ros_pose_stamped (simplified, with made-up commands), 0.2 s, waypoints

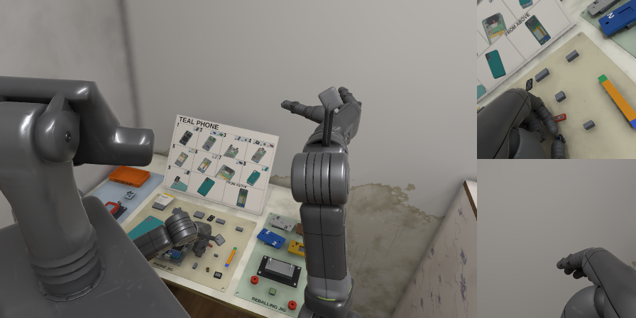R 458 31 591, 38 92 0, 92 -38 10, 96, tips 15 -12 123, 21 106 124, 4 106 125, -13 107 122, -28 104 102. L 377 289 8, 2 1 -100, -85 -53 -2, 1, tips 18 -35 106, 18 -59 107, 7 -44 74, -10 -40 66, -21 -39 60. Base. Camera -33 -291 814, 57 62 -54, 75 -66 5
right_pose: {position: {x: 0.4581, y: 0.0307, z: 0.5909}, orientation: {x: -0.568, y: -0.424, z: -0.606, w: 0.362}}
right_gripper: {position: 0.0960}
right_thumb: {thumb_x: 0.0149, thumb_y: -0.0121, thumb_z: 0.1231}
right_index: {index_x: 0.0211, index_y: 0.1057, index_z: 0.1242}
right_middle: {middle_x: 0.0039, middle_y: 0.1063, middle_z: 0.1253}
right_ring: {ring_x: -0.0125, ring_y: 0.1067, ring_z: 0.1216}
right_little: {little_x: -0.0281, little_y: 0.1044, little_z: 0.1022}
left_pose: {position: {x: 0.3770, y: 0.2892, z: 0.0075}, orientation: {x: -0.873, y: 0.487, z: -0.005, w: 0.008}}
left_gripper: {position: 0.0014}
left_thumb: {thumb_x: 0.0175, thumb_y: -0.0348, thumb_z: 0.1063}
left_index: {index_x: 0.0184, index_y: -0.0588, index_z: 0.1075}
left_middle: {middle_x: 0.0067, middle_y: -0.0437, middle_z: 0.0742}
left_ring: {ring_x: -0.0097, ring_y: -0.0401, ring_z: 0.0662}
left_little: {little_x: -0.0213, little_y: -0.0387, little_z: 0.0598}
base: {forward: 0.0000, left: 0.0000, turn_left: 0.000}

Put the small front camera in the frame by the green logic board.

right_pose: {position: {x: 0.4580, y: 0.0308, z: 0.5909}, orientation: {x: -0.568, y: -0.424, z: -0.606, w: 0.362}}
right_thumb: {thumb_x: 0.0149, thumb_y: -0.0120, thumb_z: 0.1231}
right_index: {index_x: 0.0211, index_y: 0.1056, index_z: 0.1242}
right_ring: {ring_x: -0.0126, ring_y: 0.1067, ring_z: 0.1216}
left_pose: {position: {x: 0.3768, y: 0.2890, z: 0.0055}, orientation: {x: -0.874, y: 0.486, z: -0.005, w: 0.008}}
left_gripper: {position: 0.0013}
left_thumb: {thumb_x: 0.0176, thumb_y: -0.0349, thumb_z: 0.1063}
left_index: {index_x: 0.0182, index_y: -0.0589, index_z: 0.1070}
left_middle: {middle_x: 0.0066, middle_y: -0.0437, middle_z: 0.0743}
left_ring: {ring_x: -0.0097, ring_y: -0.0402, ring_z: 0.0655}
left_little: {little_x: -0.0211, little_y: -0.0386, little_z: 0.0597}
base: {forward: 0.0000, left: 0.0001, turn_left: 0.000}
